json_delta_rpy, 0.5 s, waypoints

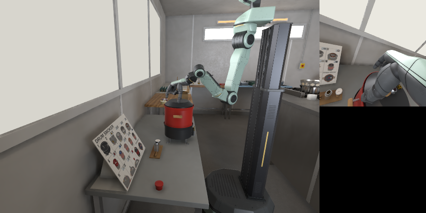R 550 179 362, 27 7 -96, 83 -51 20, 63, tips 20 -1 149, 20 108 150, 8 52 89, -13 48 80. Base. Camera 408 1312 597, 20 -95 -25, -98 -20 0

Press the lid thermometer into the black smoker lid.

{"arm": {"position": {"x": 72.2, "y": 66.2, "z": -94.1}, "rotation": {"roll": -9.5, "pitch": 1.0, "yaw": 23.6}, "grip": 0.31, "thumb": {"thumb_x": 0.0, "thumb_y": 21.4, "thumb_z": -0.1}, "index": {"index_x": 0.0, "index_y": -15.0, "index_z": -0.1}, "middle": {"middle_x": 0.1, "middle_y": -0.3, "middle_z": 0.6}, "ring": {"ring_x": 0.0, "ring_y": 0.0, "ring_z": 0.1}}, "base": {"forward": -0.2, "left": 0.0, "turn_left": 0.0}}
